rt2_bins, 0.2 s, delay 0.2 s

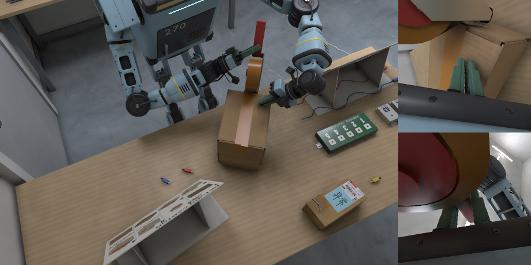R 366 164 1087, 30 85 43, -63 52 -58, 22. L 520 96 963, -47 -55 -69, 46 52 -72, 4. Base. Camera 1064 -429 1958, -47 22 -85, 49 87 -5

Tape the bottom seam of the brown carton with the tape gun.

0 112 141 134 123 122 128 255 128 128 128 128 128 128 236 128 128 128
